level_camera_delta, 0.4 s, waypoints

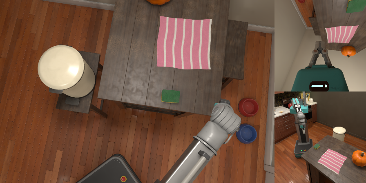R 319 860 84, 27 91 31, -95 19 26, 0. Camera 1203, 0 99 16, 100 0 0

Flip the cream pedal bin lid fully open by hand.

R389483535507453475501
